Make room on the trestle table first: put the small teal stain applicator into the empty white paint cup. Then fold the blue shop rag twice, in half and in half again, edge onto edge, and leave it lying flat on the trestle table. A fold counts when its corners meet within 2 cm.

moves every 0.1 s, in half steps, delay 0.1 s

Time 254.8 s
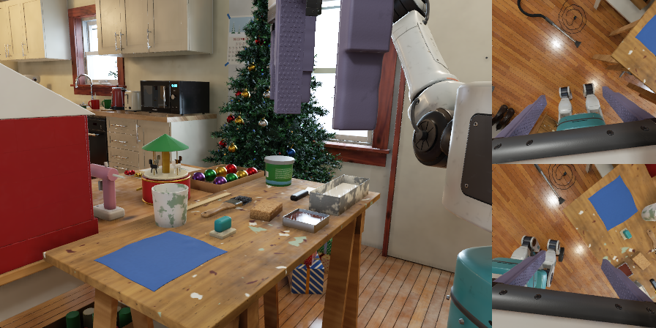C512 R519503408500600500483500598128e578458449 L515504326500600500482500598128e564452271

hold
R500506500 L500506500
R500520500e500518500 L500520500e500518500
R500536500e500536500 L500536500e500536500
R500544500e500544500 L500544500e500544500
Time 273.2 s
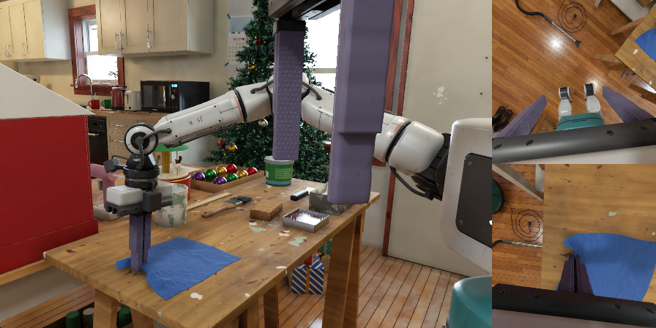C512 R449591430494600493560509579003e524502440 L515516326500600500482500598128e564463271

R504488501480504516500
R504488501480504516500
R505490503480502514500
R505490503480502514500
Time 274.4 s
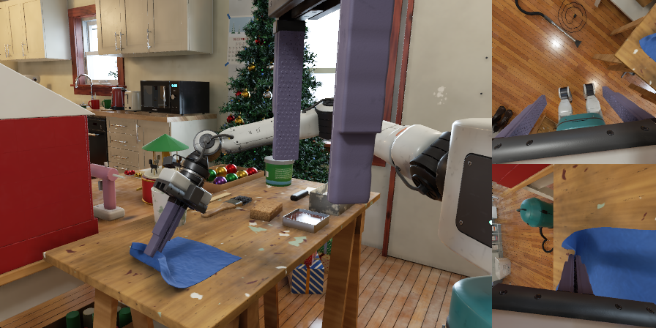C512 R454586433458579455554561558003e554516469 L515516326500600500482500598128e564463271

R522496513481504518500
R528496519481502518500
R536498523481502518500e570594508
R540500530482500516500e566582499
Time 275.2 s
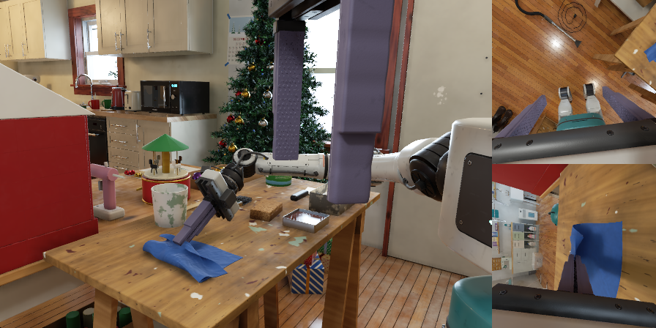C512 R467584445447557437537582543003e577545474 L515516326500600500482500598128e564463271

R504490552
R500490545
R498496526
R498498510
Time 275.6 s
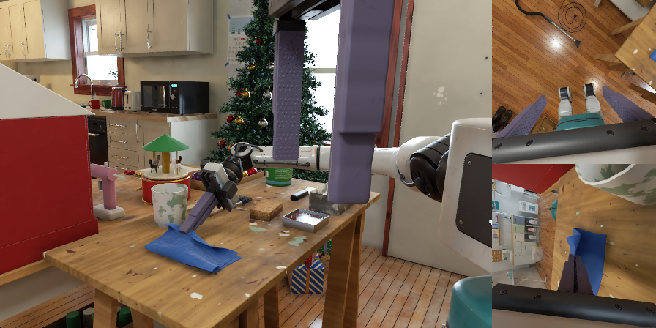C512 R468582456451557434535582545003e572540475 L515516326500600500482500598128e564463271

hold
hold
hold
R500500500500498500500
hold
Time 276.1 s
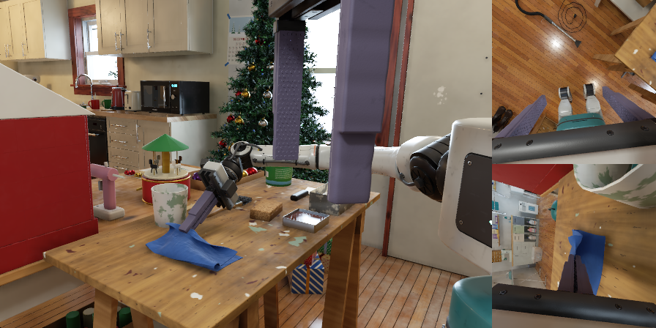C512 R468582456451557435535582546003e571539475 L515515326500600500482500598128e564463271

hold
hold
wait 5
R504506507505498497500
R507512512512496493500
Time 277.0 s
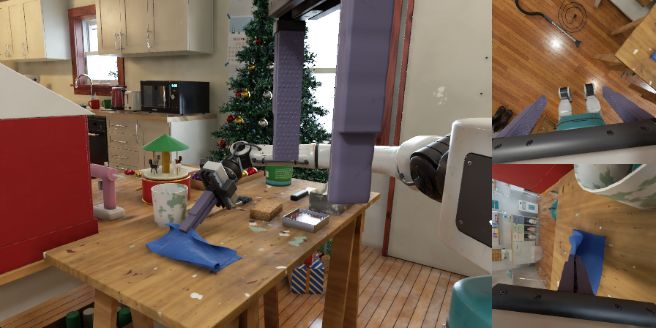C512 R468582456451557434535582546003e571538475 L515516326500600500482500598128e564463271

R506516512514496491500
R504518507512498491500
R503518505512500493500
R501516502512500493510
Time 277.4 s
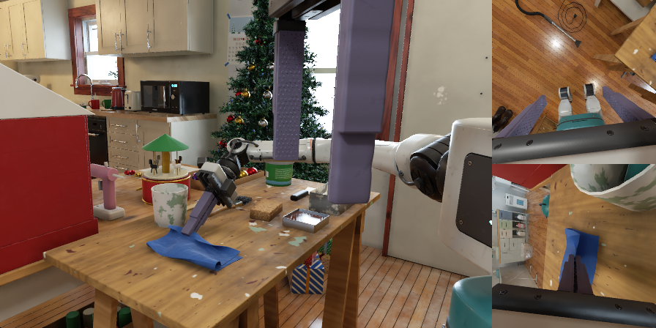C512 R469585458457566438538575554003e569534475 L515516326500600500482500598128e564463271

R499506498
R495498495502500499521
R495494495
R497492495
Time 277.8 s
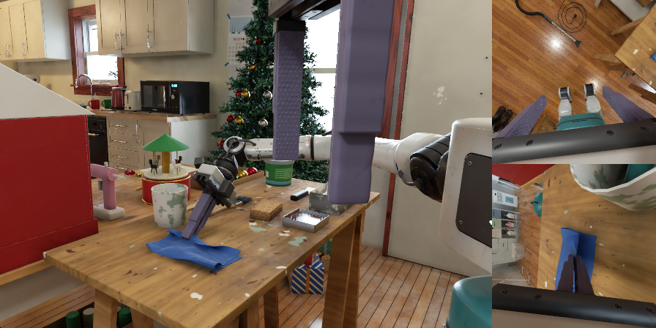C512 R469587458459571442541571558015e568532475 L515516326500600500482500598128e564463271

hold
hold
R498500500
hold
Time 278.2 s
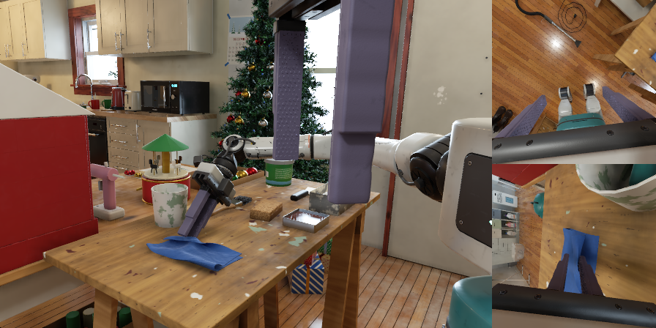C512 R468586457459571442541571558024e568532475 L515516326500600500482500598128e564463271

R500500500
hold
hold
hold
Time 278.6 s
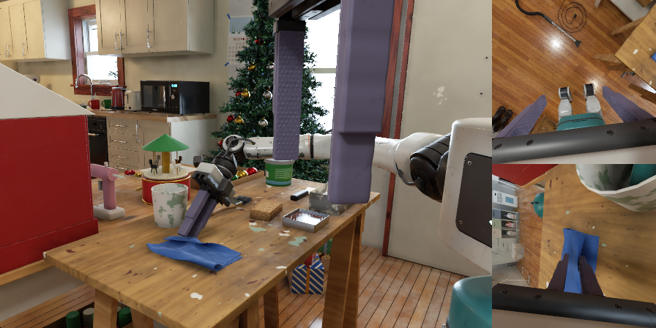C512 R468586457459571442541571558024e568532475 L515516326500600500482500598128e564463271

R511480515
R522462530
R522456528499506496500
R513460515500514492500
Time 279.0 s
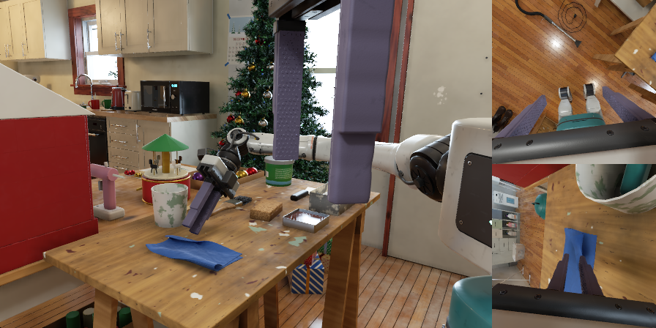C512 R471581461459571443541571557024e569535475 L515515326500600500482500598128e564463271

R504466499504528482500
R497474487504542474500
R490476479504548472500
R487478476505550470503
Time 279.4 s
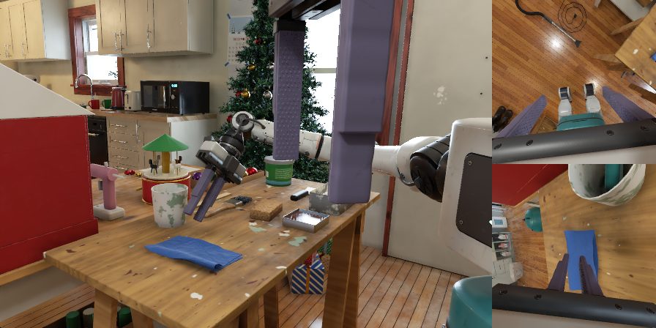C512 R472574461457578455564562546024e572539475 L515516326500600500482500598128e564463271

R484480480505552470500
R483486486503554470507
R483494494503554470500
R481500502505552470505
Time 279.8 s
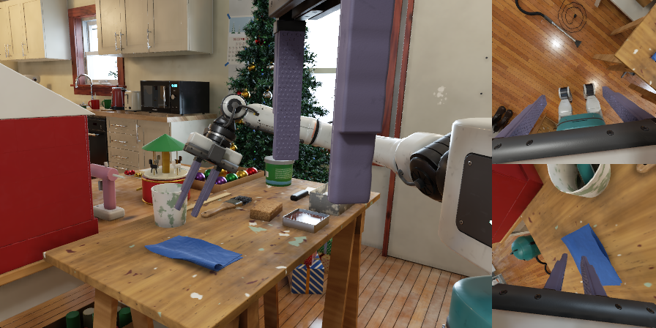C512 R468570457462589474589543517031e568530475 L515516326500600500482500598128e564463271

R478502505505552470500
R476502507504552472505e437432469
R476502507504552472500e431438460
R478504505503552470505e426442448
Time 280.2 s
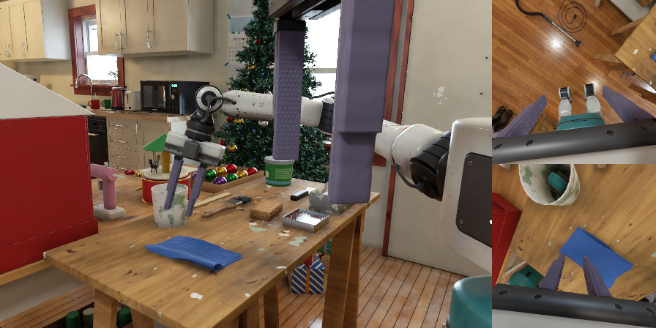C512 R463570458476597490596521481041e556514470 L515515326500600500482500598128e564463271

R480502506504552472500e423454441
R480502506506548475500e424472437
R485500505504536481500
R489500502503524486500
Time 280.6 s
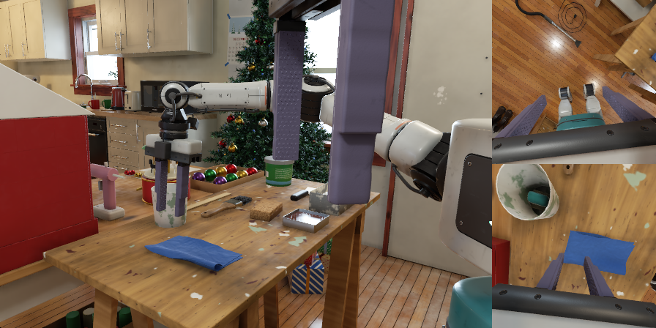C512 R459571459496600499585503447046e539504457 L515516326500600500482500598128e564463271

R496500501501514494500
R498500500500504498503
hold
hold
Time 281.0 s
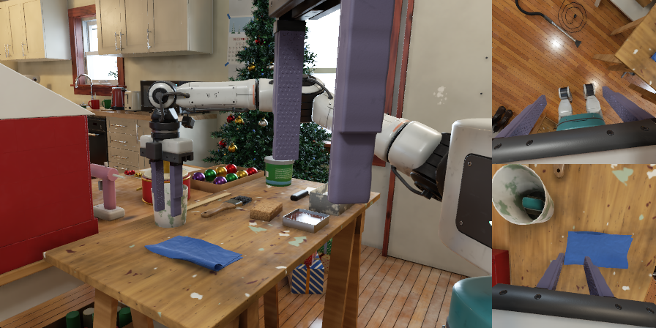C512 R458571459501600500580500440046e532503451 L515515326500600500482500598128e564463271

hold
hold
hold
hold
R501530506498496500500
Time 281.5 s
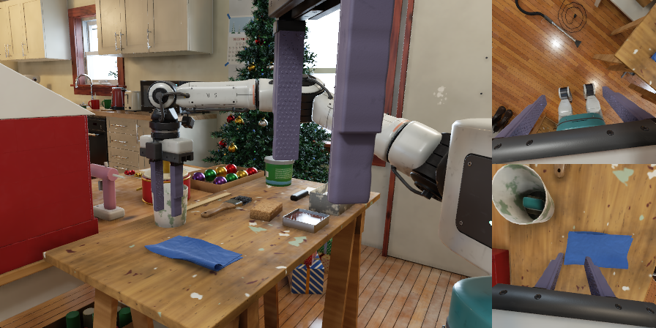C512 R458571459500600500580500440049e532503451 L515516326500600500482500598128e564463271

R504560511497490497500
R504572511497490495500
R502568509499492498500e486518497
R501554504500494500500e491508496
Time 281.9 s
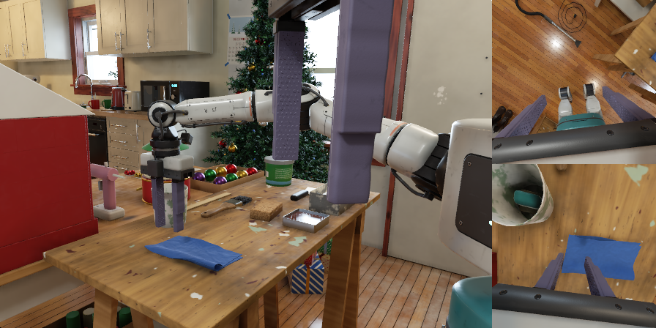C512 R458583461503600498584497445049e531508452 L515516326500600500482500598128e564463271

R502540500e493504496
R500528500500500500500
R500520500
R500510500
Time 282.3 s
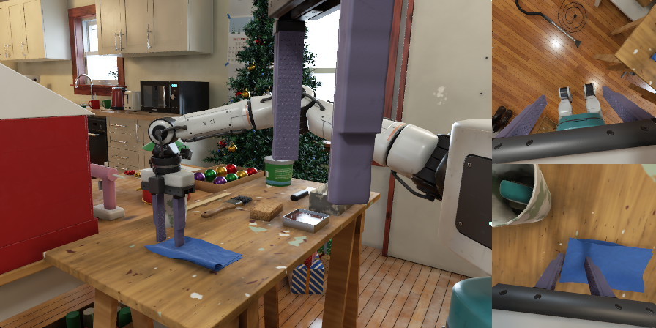C512 R459592462503600498585497447049e529509451 L515516326500600500482500598128e564463271

R500506500
hold
hold
R500506500498500500493
R500506500499500498500
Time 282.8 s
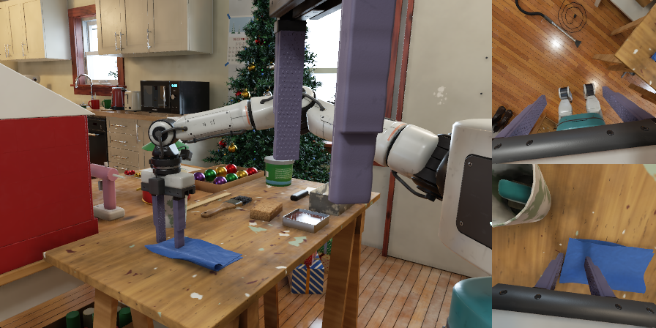C512 R459592462503600498584497447049e529510450 L515515326500600500482500598128e564463271

hold
R500506500499500498493
hold
R502506500499500498493
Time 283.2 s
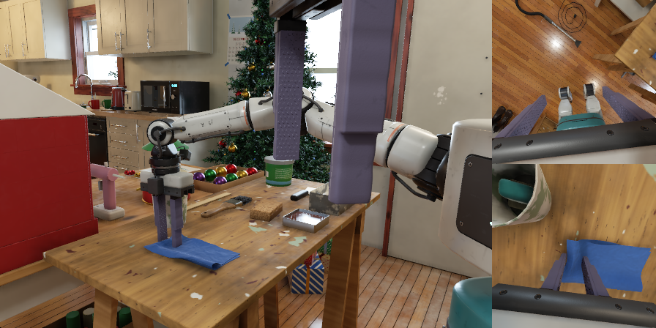C512 R458592462504600497584495447036e528510450 L515515326500600500482500598128e564463271

R502506500497500495500
R502506500497500495493
Re490500491
R504508499499500496493
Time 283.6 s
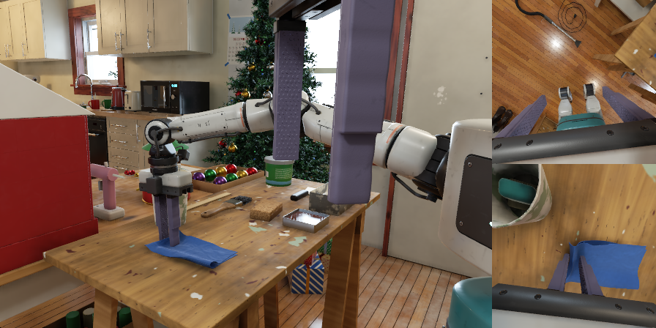C512 R458592462506600496584493447023e527512448 L515516326500600500482500598128e564463271

R504508499497500495500e486498482
R502506500497500495494e488496479
hold
R502506500500500498496
